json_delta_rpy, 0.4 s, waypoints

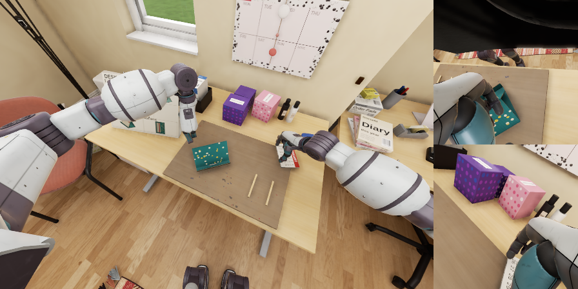R 647 -241 56, 0 12 -99, 100 10 1, 50, tips 22 10 153, 22 106 155, 9 55 93. L 634 208 156, 34 16 -93, 85 38 37, 33, tips 24 -21 139, 23 -95 140, 8 -54 93. Base. Head 8 55. Camera 176 10 719, 57 8 -82, 14 -99 0

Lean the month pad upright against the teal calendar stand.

{"right": {"position": {"x": 7.9, "y": -44.6, "z": 4.7}, "rotation": {"roll": -4.8, "pitch": -0.7, "yaw": 1.4}, "thumb": {"thumb_x": 0.0, "thumb_y": -0.4, "thumb_z": 0.0}, "index": {"index_x": 0.1, "index_y": -0.1, "index_z": 0.0}, "middle": {"middle_x": 0.0, "middle_y": 0.0, "middle_z": 0.1}}, "left": {"position": {"x": 0.4, "y": 0.4, "z": 0.0}, "thumb": {"thumb_x": -0.1, "thumb_y": -0.2, "thumb_z": -0.8}, "index": {"index_x": -0.2, "index_y": -0.2, "index_z": 0.0}, "middle": {"middle_x": 0.0, "middle_y": 0.8, "middle_z": 0.5}}, "base": {"forward": 0.0, "left": 0.1, "turn_left": 0.0}}
